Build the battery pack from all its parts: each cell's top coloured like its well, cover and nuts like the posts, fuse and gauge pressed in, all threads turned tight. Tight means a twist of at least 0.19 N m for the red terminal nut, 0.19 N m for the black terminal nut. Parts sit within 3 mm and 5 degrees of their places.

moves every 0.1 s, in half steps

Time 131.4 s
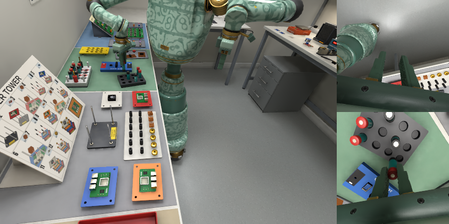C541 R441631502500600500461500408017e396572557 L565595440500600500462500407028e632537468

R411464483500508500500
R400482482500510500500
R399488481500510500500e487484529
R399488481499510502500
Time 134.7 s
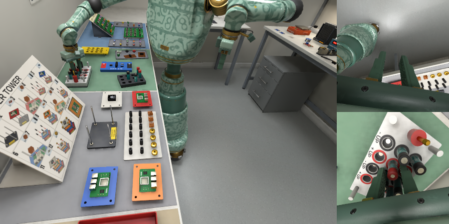C541 R378644490500600500442500419028e395569558 L565595440500600500462500407028e632537468

R504430501
R526416505500498500500
R555424513500496500500
R584456519500494500500e491490531
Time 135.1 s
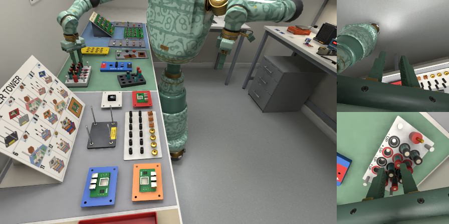C541 R384629491499600500443499418028e391562563 L565595440500600500462500407028e632537468

R604488524501492498500e498508525
R613508528501490498500
R613510528501490498500
R613510528503492499500
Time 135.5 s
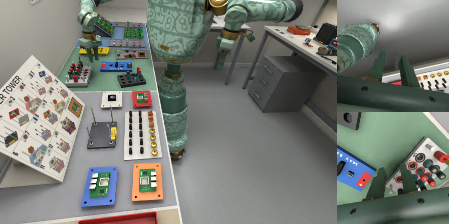C541 R406628497499600499448499414028e391564567 L565595440500600500462500407028e632537468

R616510526503492499500
R614510526501490498500
R614510526500490500500
R613510528500492500500
